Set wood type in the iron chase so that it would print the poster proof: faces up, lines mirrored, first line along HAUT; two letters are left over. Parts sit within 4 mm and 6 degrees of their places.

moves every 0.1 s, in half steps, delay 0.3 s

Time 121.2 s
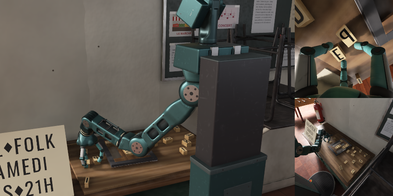C517 R430684601510599501564494424060t500461652i533519652m467519652e493642559

Rt500505499i495497499m506496499
hold
hold
R500500503
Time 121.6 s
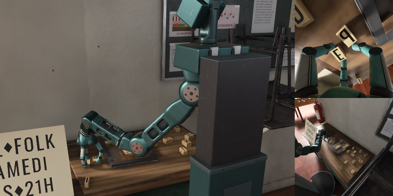C517 R430684601510599501564494424053t500464652i528516652m470518652e493642559

R500498503
R500484503
R500468500500502500500
R500454503502506501500
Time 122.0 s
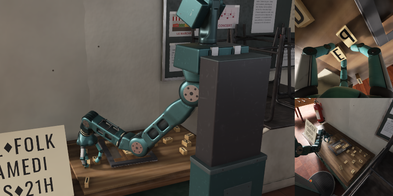C517 R430684601510599501564494424050t500464652i526515651m470517653e493642559

R502450507500512503500
R506464518501530506500
R508482530502548510500
R508492543504566517500
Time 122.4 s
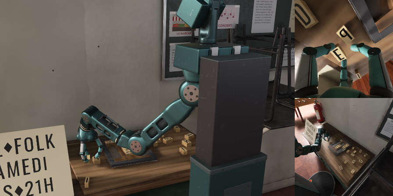C517 R430678602510600502563495422050t500464652i526515651m470517653e492641559

R510494553505580522500
R512496554504588527500
R513496553503590528500
R513496550500588528500
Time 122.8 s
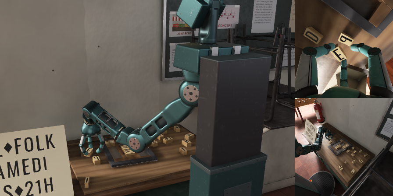C517 R431673608502600501533500406050t500464652i526515651m470517653e491639562

R513498550498588527500
R512500549495588527500
R510500550493588528500
R512500551491588529500
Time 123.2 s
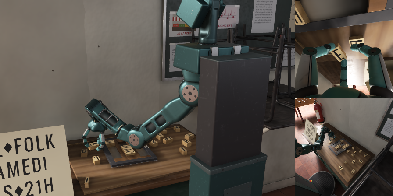C517 R434672621481598508460500409050t500464652i526515651m470517653e491637566

R510500553490588531500
R510500553488586529500
R511500556487586531500
R512498551487586531500
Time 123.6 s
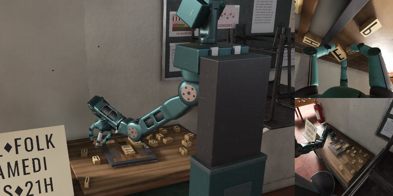C517 R436672632469593519414481453050t500464652i526515651m470517653e490631573

R513496547486588530500
R515496541481588529500
R519494537480586527500
R527494530480588525500
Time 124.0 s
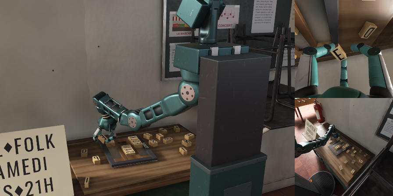C517 R438672643465589531408461508050t500464652i526515651m470517653e490624583

R532496524478588520500
R538498516474588515500
R545498512474588512500
R550500508472588508500
